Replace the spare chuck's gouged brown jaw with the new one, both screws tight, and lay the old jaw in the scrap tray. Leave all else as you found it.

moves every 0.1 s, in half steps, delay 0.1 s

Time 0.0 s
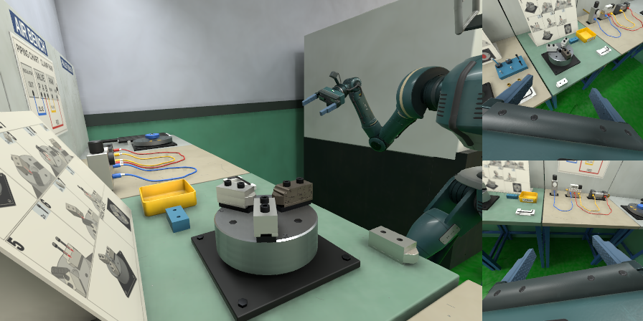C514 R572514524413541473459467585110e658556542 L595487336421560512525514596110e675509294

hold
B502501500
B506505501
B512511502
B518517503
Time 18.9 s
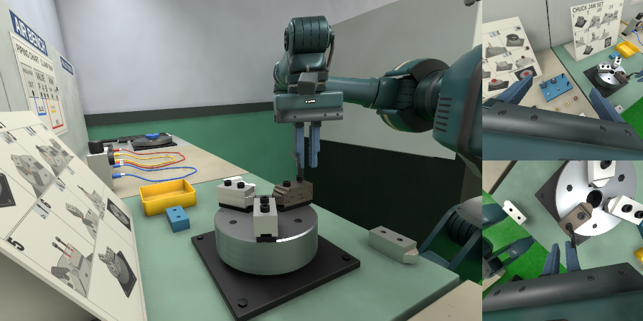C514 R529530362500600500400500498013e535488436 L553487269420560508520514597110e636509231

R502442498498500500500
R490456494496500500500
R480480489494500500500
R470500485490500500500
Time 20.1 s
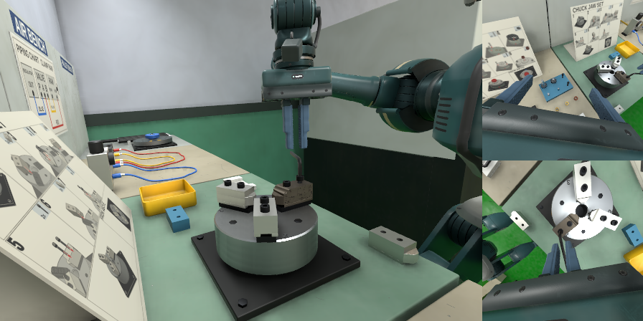C514 R523523358499600491400499500013e535487435 L553487269420560508520514597110e636509231

R504534496
R500526498500502500500
R500514500
R500504500
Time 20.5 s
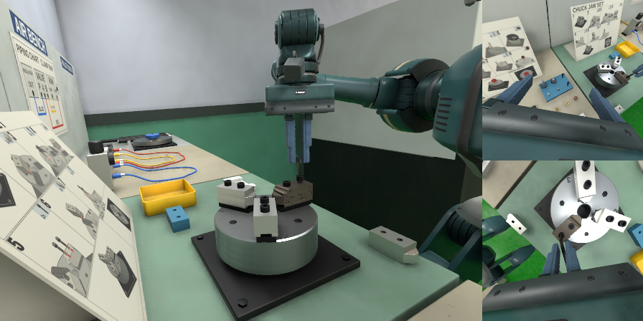C514 R524528358499600491400499502013e534490436 L553487269420560508520514597110e636509231

hold
hold
R500500500500500500488
hold
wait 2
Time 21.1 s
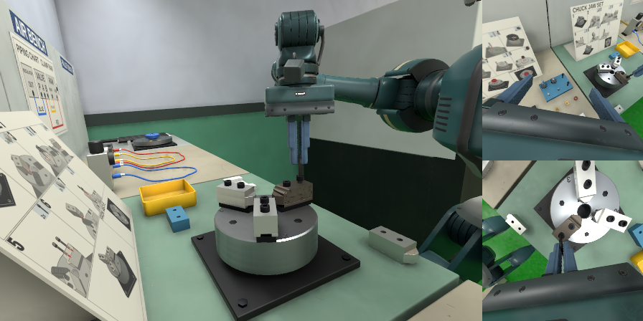C514 R524528358499600491400499502006e534490436 L553487269420560508520514597110e636509231

R500494500502500500500
R500484498506498500500
R496478496508484500500
R492480492508458500500
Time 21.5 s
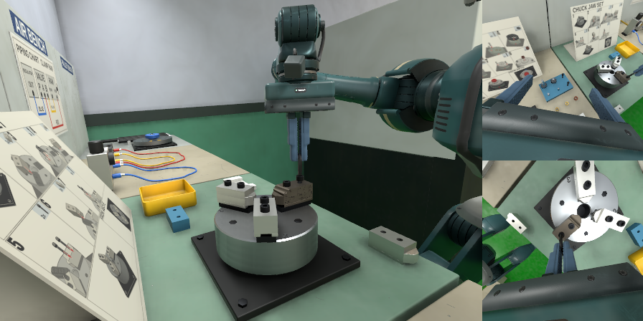C514 R523526357499600494400499497005e534488433 L553487269420560508520514597110e636509231

R486486488506432502500
R482492485506410504500
R481498483504398502500e501488476
R479502483502394502500e501484476
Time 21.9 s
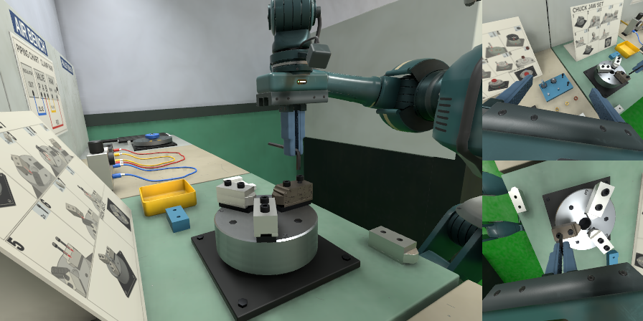C514 R520524354501600498421500439005e534487427 L553487269420560508520514597110e636509231

R479502483502392502500e499496474
R481504483502394502500
R481504483500394502500
R479506483500394502500
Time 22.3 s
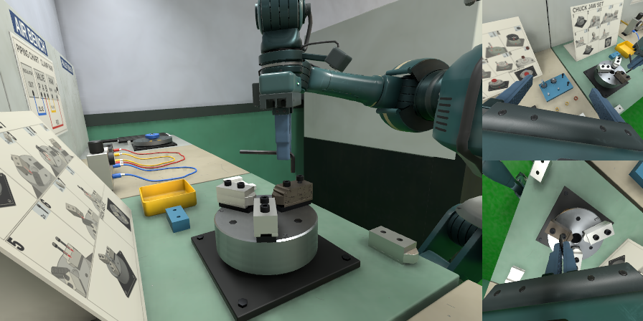C514 R515524351501600500489500401005e533488422 L553487269420560508520514597110e636509231

R482506485500408500500
R486504490500430500500
R492502494500456502500
hold
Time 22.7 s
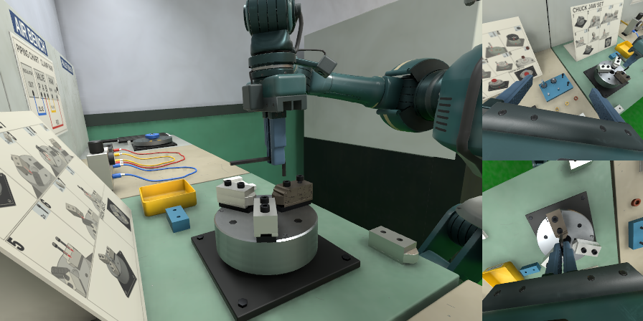C514 R512525348501600500543500410005e533489418 L553487269420560508520514597110e636509231

R500500500500496500500
hold
hold
R506506502504500502500e502492502
R510510506506500502500e502488502
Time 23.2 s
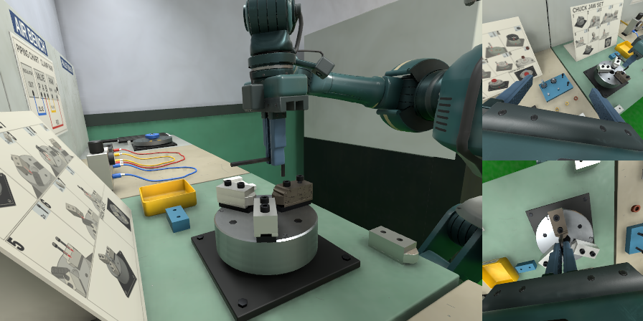C514 R512526348501600501543500410005e533489418 L553487269420560508520514597110e636509231

R510510504e502490504
R506508504e502490506
R502506502e502490504
R500506500e500498500
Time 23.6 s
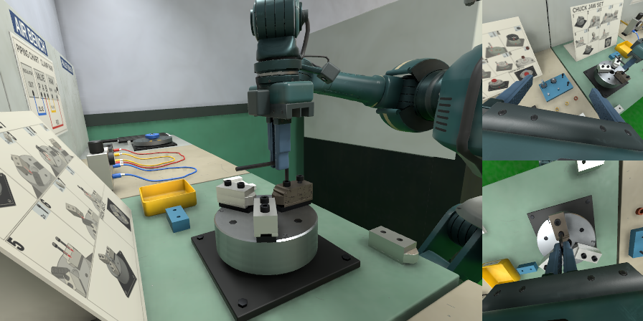C514 R514528349500600503543503410005e534486419 L553487269420560508520514597110e636509231

R500506500
R500508500
hold
hold
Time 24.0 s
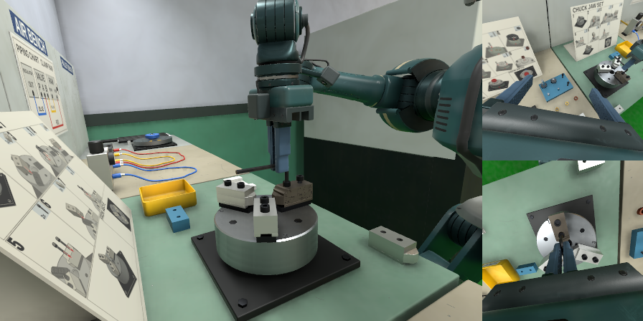C514 R514529349500600503543503410005e533487420 L553487269420560508520514597110e636509231

hold
R500502500502500500510
R500502500502500500507
R500500500
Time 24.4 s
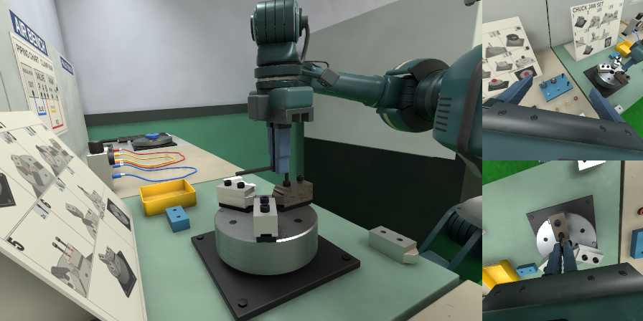C514 R514529349500600504543503410015e533487419 L553487269420560508520514597110e636509231

hold
R500494500
R500484500
R496474500
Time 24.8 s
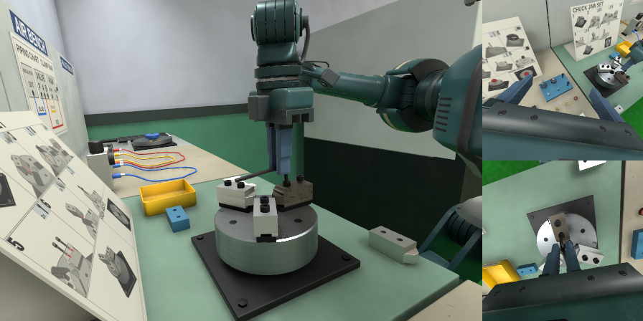C514 R514529349500600504543503410012e534486419 L553487269420560508520514597110e636509231

R486470500498500500500
R470474501496500500500
R454484504
R452500506498500500500
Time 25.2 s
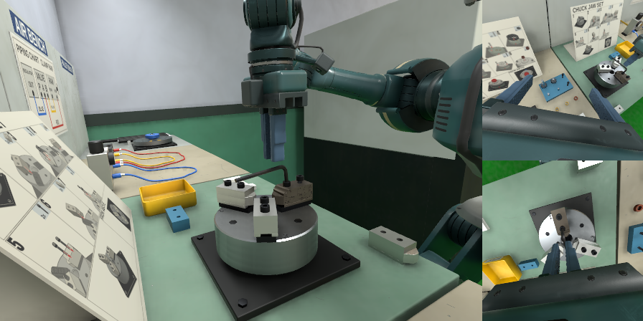C514 R510523350500600502543502410012e534485417 L553487269420560508520514597110e636509231

R462520509498500500500
R476536509
R486542510498500502500
R494534506
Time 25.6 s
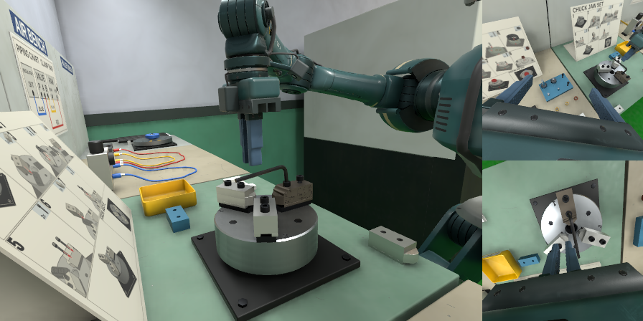C514 R502528351500600501543501410012e533488419 L553487269420560508520514597110e636509231

R498518502
R500504500
hold
hold
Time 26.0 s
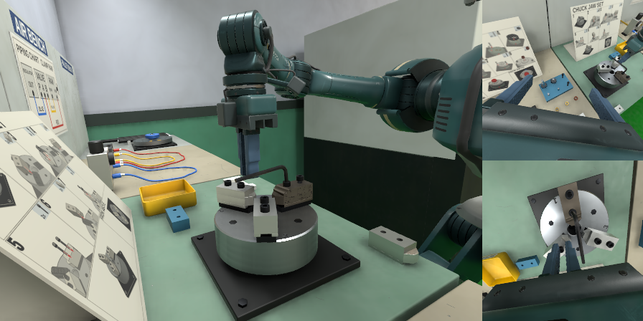C514 R502531352500600500543500410012e533489419 L553487269420560508520514597110e636509231

hold
R494500486
R493500472
R497500466
R505500466
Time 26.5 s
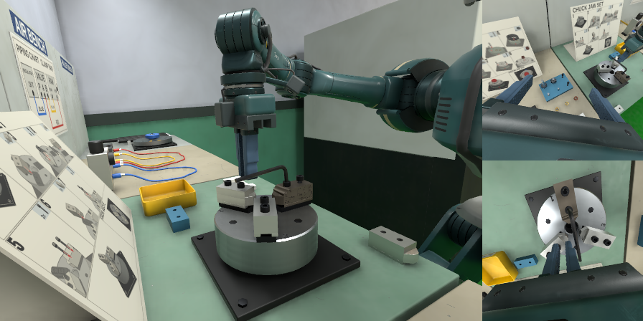C514 R501531348500600500543500410012e533489414 L553487269420560508520514597110e636509231

R517500461
R530500455
R549500458500504500500
R567500466500508500500
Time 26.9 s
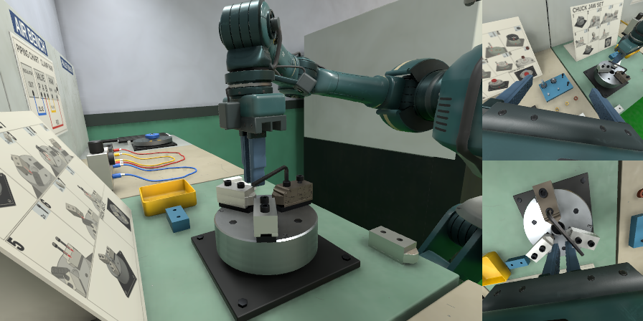C514 R506531339500600500543500410012e534489408 L553487269420560508520514597110e636509231

R578500489500508498500
R580500511498508498500
R565498532498508500500
R547498546500508500500
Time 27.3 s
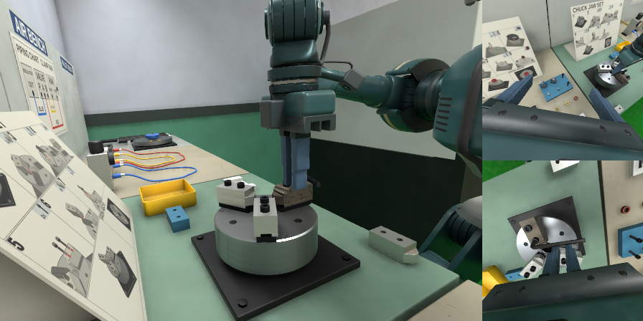C514 R522531338500600500537500407012e533488413 L553487269420560508520514597110e636509231

R526500563500510498500
R507500576500510498500
R483500575500508498500
R464500565502508498500
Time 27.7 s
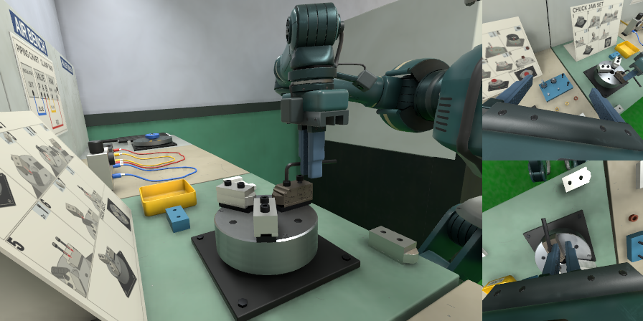C514 R526531352500600500531500405012e533489428 L553487270420560508520514597110e636509231

R445500540502508498500
R432502514500508500500e500496498
R435502482500510500500
R445500456502510502500
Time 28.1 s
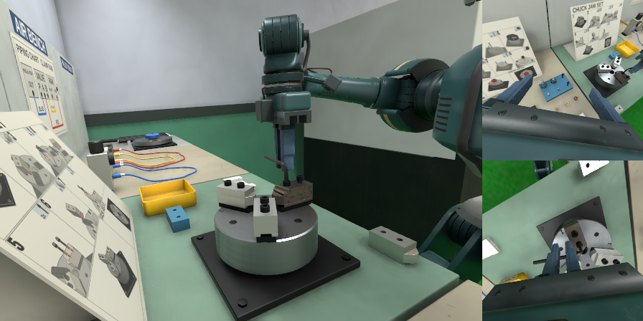C514 R514531359501600500525500403012e533489429 L553487270420560508520514597110e636509231

R472500435502508502500
R500500430500508502500
R532500439498508500500
R555500458498508500500
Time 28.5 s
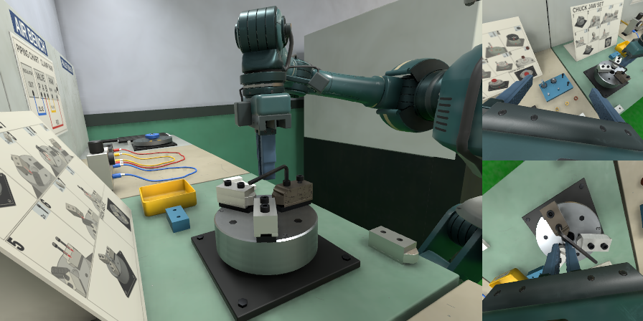C514 R510531346500600501518500402012e533489415 L553487269420560508520514597110e636509231

R568498486500510500500
R567498516500510500500
R552500546500508500500
R530500563500508500500
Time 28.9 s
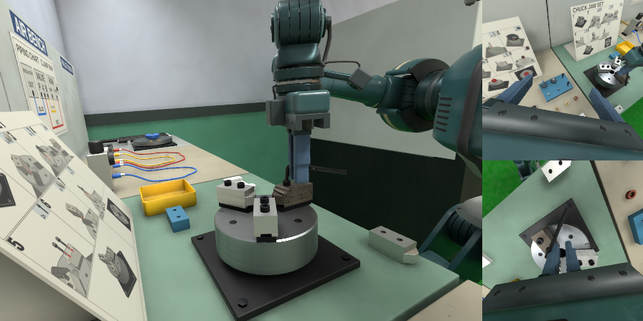C514 R525531347500600500511500401012e533488421 L553487269420560508520514597110e636509231

R498500568500508498500
R470500561500508498500
R445500540500510500500
R429500516500510500500
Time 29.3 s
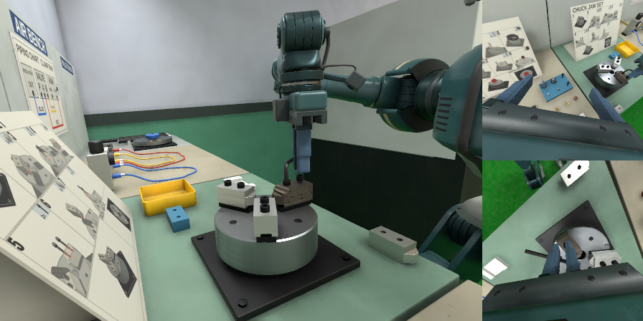C514 R522531358500600500505500400012e534489432 L553487270420560508520514597110e636509231

R433502484502508500500
R445502458502508500500
R472500437500508500500
R500500430500508502500
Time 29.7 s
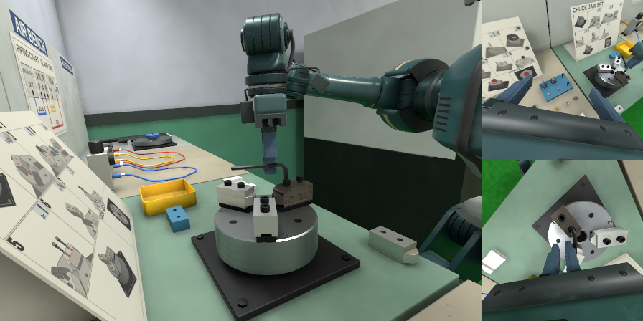C514 R509531354501600501498501400012e533489422 L553487269420560508520514597110e636509231

R532500437500508502500
R556500456500510500500
R566498486498510500500e502488506
R568498514498508500500
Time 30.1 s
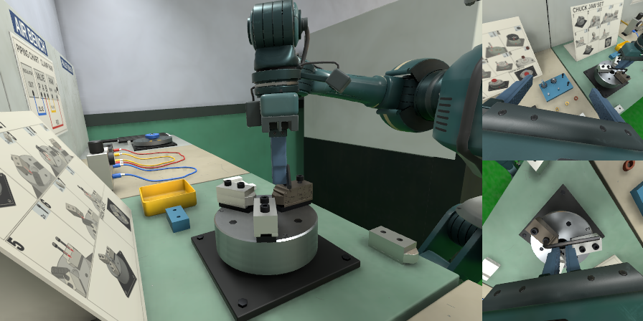C514 R519531342500600500491501400012e533488415 L553487269420560508520514597110e636509231

R553500544500508500500
R532502563500508500500
R500500568500508498500
R470500563500508498500
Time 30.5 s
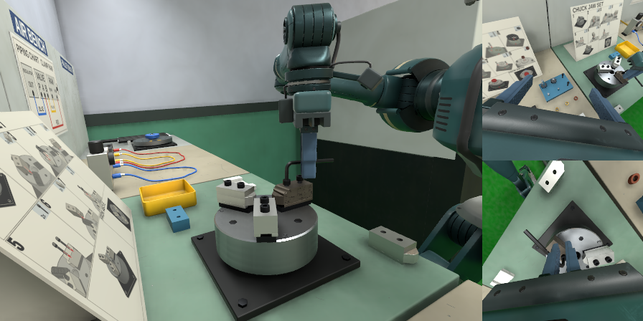C514 R526531352499600500486500401012e534488428 L553487269420560508520514597110e636509231

R447500542500510498500
R433500516500510500500
R432500486502508500500
R443500458502508500500
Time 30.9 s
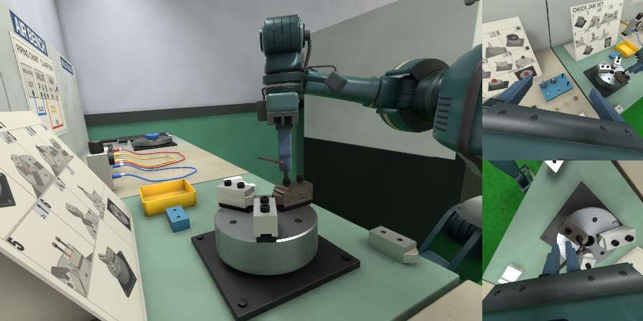C514 R514531359500600500479500402012e533489429 L553487270420560508520514597110e636509231

R470500437500508500500
R498500430500508502500
R530500437500510502500
R554500456500510502500
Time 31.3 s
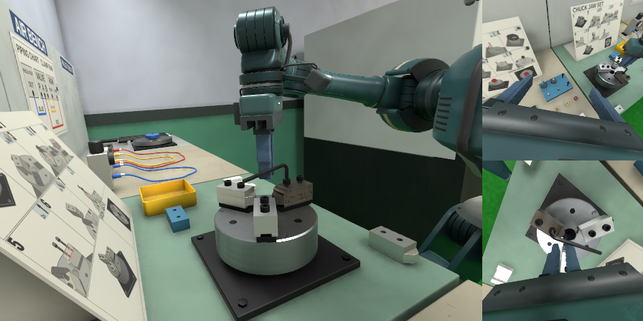C514 R511531344501600500471501404012e533488415 L553487269420560508520514597110e636509231

R566500486498508500500
R568500514498508500500
R555500542500508500500
R532498561500508500500e502494564
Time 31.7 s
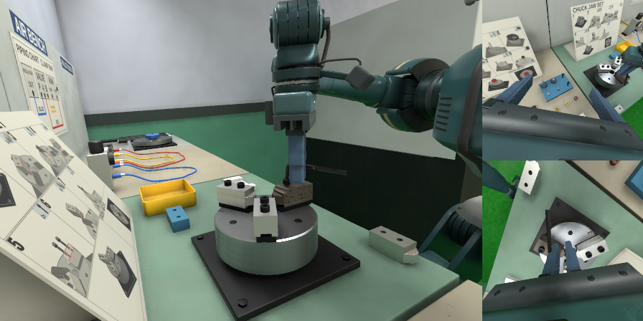C514 R525531346500600500466500406012e533488421 L553487269420560508520514597110e636509231

R500498568500510498500e504498566
R474500565500510498500e504504556
R458502545500508498500e503504534
R453502524502508500500
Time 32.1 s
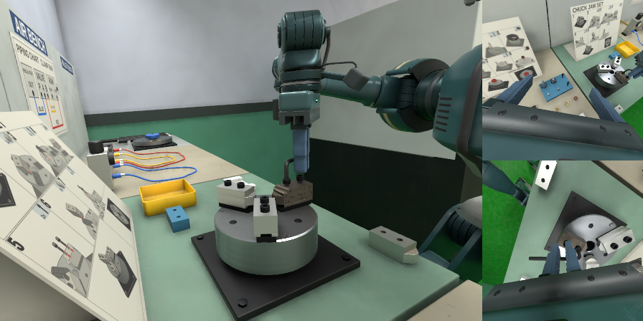C514 R522531358500600499460500408012e534488433 L553487270420560508520514597110e636509231

R458500507502508500500
R466500497500508500500
R476500495500508500500
R486500496500508500500
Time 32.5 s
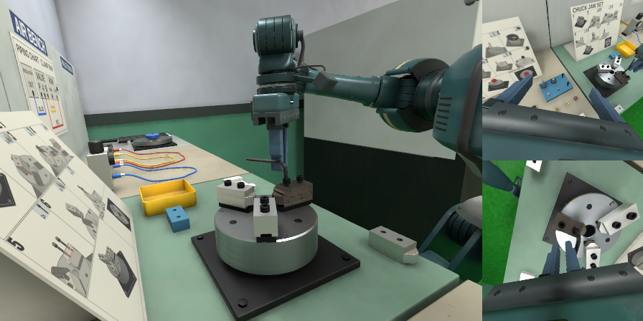C514 R514531360501600500454500411012e534488431 L553487269420560508520514597110e636509231

R494500496500506500500
hold
hold
hold
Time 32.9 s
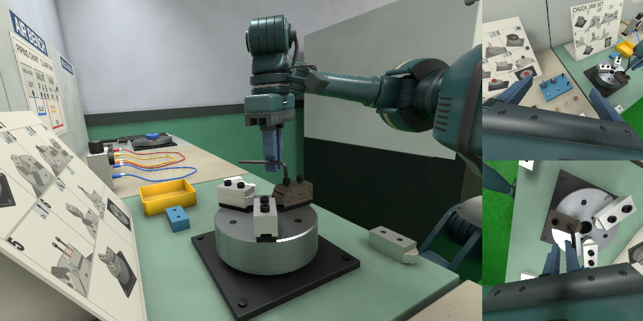C514 R513531359501600500451500413012e534488431 L553487269420560508520514597110e636509231

R504488506
R506474510498500502500
R502460508490500506500
R498458504480502509500
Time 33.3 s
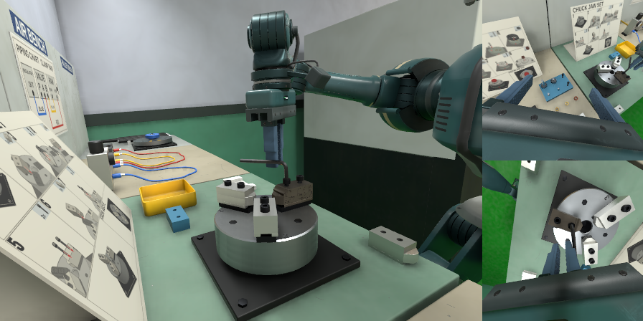C514 R514527360499600498451498413012e535486433 L553487269420560508520514597110e636509231

R494470500465502517500
R492488500455502521500
R490498500449502522500
R490500500447502524500
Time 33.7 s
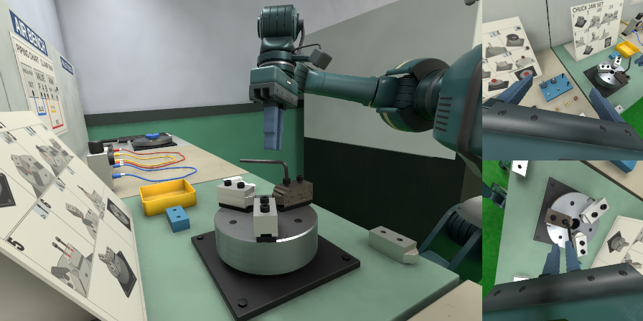C514 R512522360486595471452468418012e538491449 L553487269420560508520514597110e636509231

R492500500449502524500
R492500500449502522500
R492502500447502520500
R494502502449502520500
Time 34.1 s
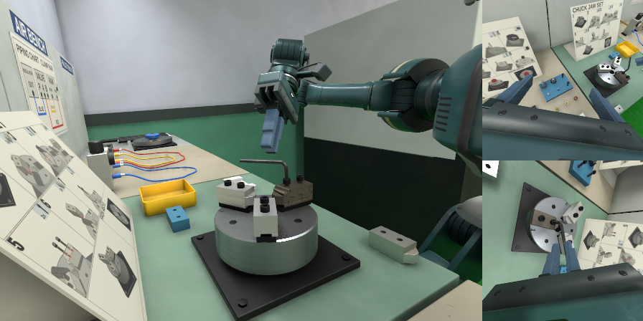C514 R510522360470573439460432438012e547502467 L553487269420560508520514597110e636509231

R496500502461502519500
R498498502472500513500
R500498500484500505500
R500500500
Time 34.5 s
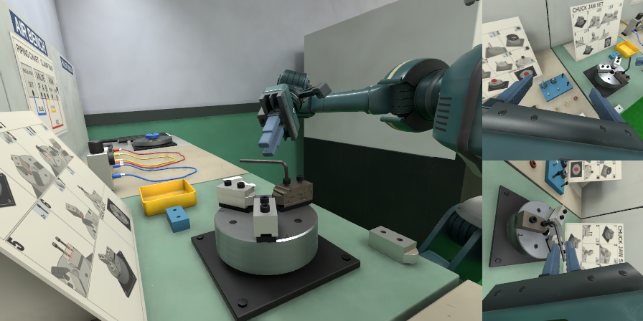C514 R509523361462551423469414459012e553509474 L553487269420560508520514597110e636509231

hold
hold
hold
hold
R496510496498504504500
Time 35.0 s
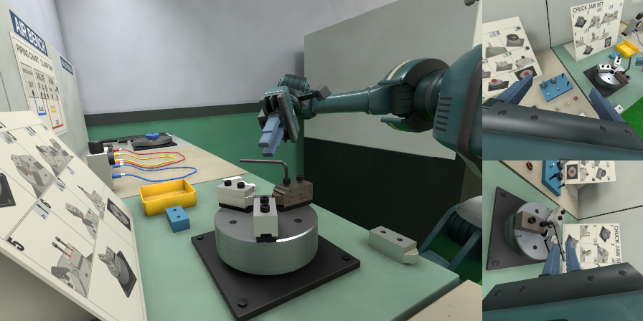C514 R509523361462550422469414460012e553509474 L553487269420560508520514597110e636509231

R492520490496510508500e496506496
R493522484496510508500
R493516484496506506500
R492512486
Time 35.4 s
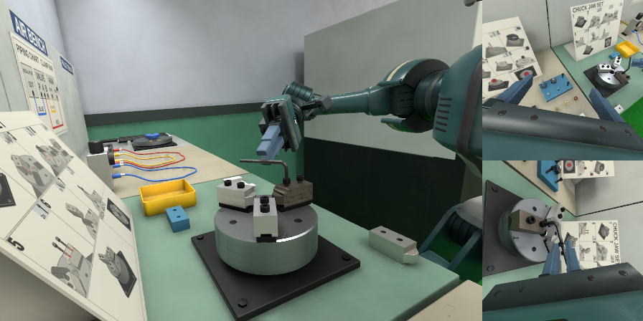C514 R507527358455546423471411464012e552511472 L553487269420560508520514597110e636509231

R492508488
R496504492
hold
R500500500
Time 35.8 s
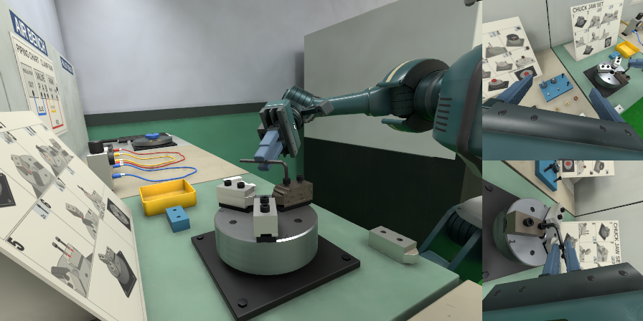C514 R506528356454545423471411465012e550512471 L553487270420560508520514597110e636509231

hold
R500500500500500502488
hold
hold
hold
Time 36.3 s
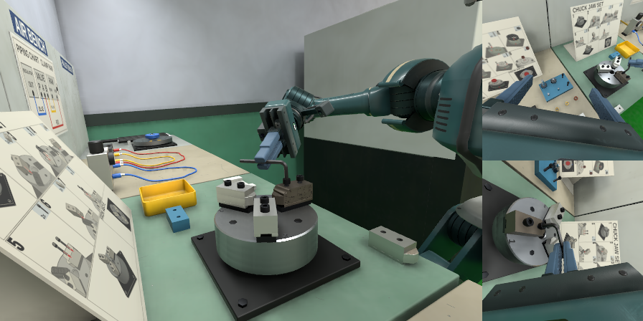C514 R506528356454545423472411465006e550512471 L553487269420560508520514597110e636509231

R500500500
R500490500502500500500
R500478502504502498500
R498468514502510486500
R495472530497522468500
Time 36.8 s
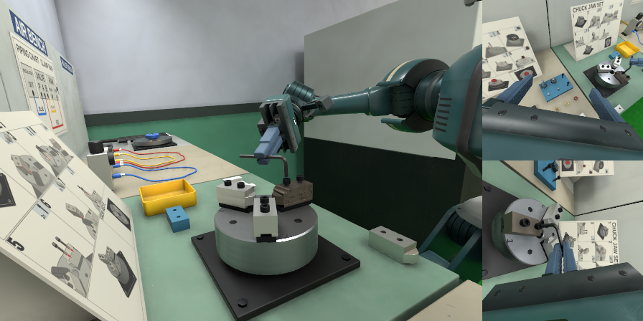C514 R506524357454548425467413465005e550509471 L553487269420560508520514597110e636509231

R490486552486538447500
R488504570476554431500
R487518580471564423500
R489526582471570423500e537494537
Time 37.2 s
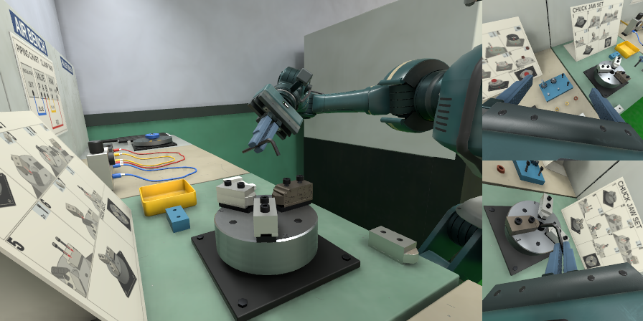C514 R504524371453559434423437498005e555508476 L553487270420560508520514597110e636509231

R489532584468574425500
R487534584466578429500
R487538586466582431500
R489536584466582435500
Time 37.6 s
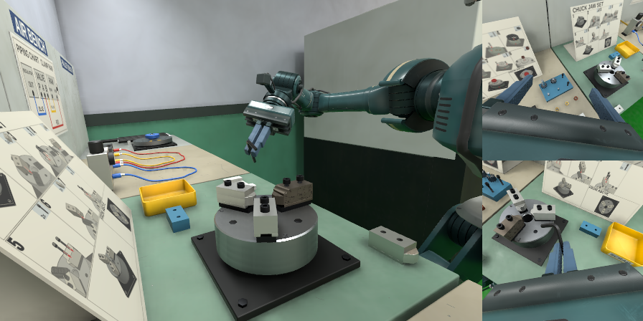C514 R501532392453571447423497564005e564508484 L553487269420560508520514597110e636509231

R489536584466586439500
R489536586468588443500
R487536586468590447500
R487540586466594449500
